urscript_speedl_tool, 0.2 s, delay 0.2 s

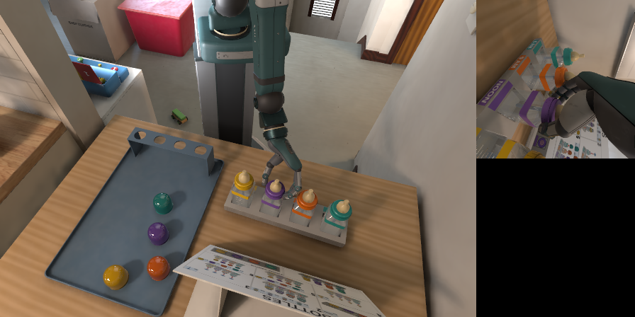R 116 683 413, -35 78 -52, 83 0 -56, 52, tips 15 13 125, 21 80 126, 4 81 125. Base. Camera 812, 1 80 60, 100 -2 0

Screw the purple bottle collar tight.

speedl(in_tool([-0.006, 0.000, -0.002, 0.51, 1.30, 1.41]), a=5)
rq_move(165)
set_thumb([0.001, 0.023, -0.003])
set_index([0.001, -0.019, -0.003])
set_middle([0.000, -0.008, 0.000])
set_base([0.000, 0.000, 0.00])
